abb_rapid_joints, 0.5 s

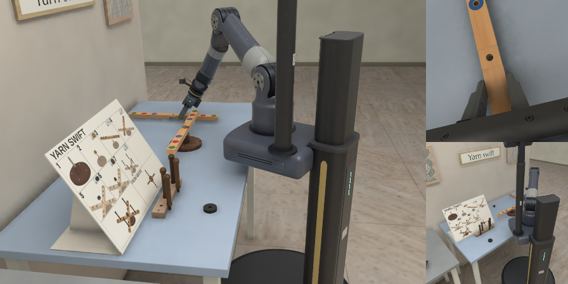R joints 27 69 67 51 33 87, 653 -194 24, 49 23 -84, 42 -91 0, 29. Torso joints 578. Base. Camera -588 1196 670, 56 -73 -39, -80 -59 -4
MoveAbsJ [26.9,68.6,67.3,51.0,33.1,87.4], vmax, fine, tool0;
g_MoveTo 29.5;
Set_torso [577.9];
Set_base [0.0,0.0,0.0];

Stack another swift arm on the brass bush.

MoveAbsJ [26.1,56.2,77.7,49.0,33.9,90.4], vmax, fine, tool0;
g_MoveTo 0.4;
Set_base [-0.1,0.1,0.0];
